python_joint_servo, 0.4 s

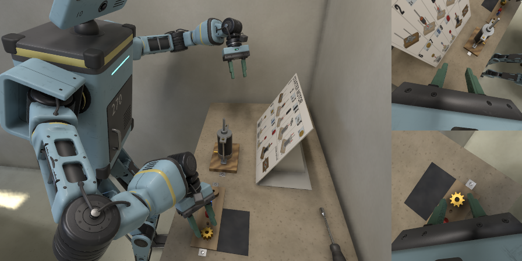R joints 76 57 -95 122 -143 89 123, 392 -319 42, 29 -35 -89, -76 -65 0, 50. L joints 85 55 -57 91 -80 84 -44, 528 278 270, 12 -50 -86, -97 -22 0, 43. Torso joints 487. Base. Camera 455 -745 695, -11 81 -57, 99 8 -9
right.servo_j([1.320, 0.989, -1.664, 2.133, -2.500, 1.552, 2.153])
right.gripper.move(0.050)
left.servo_j([1.476, 0.956, -0.998, 1.586, -1.401, 1.464, -0.768])
left.gripper.move(0.043)
torso.move(0.487)
base.move(0.000, 0.000, 0.000)

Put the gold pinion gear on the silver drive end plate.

right.servo_j([1.293, 0.979, -1.671, 2.090, -2.528, 1.513, 2.149])
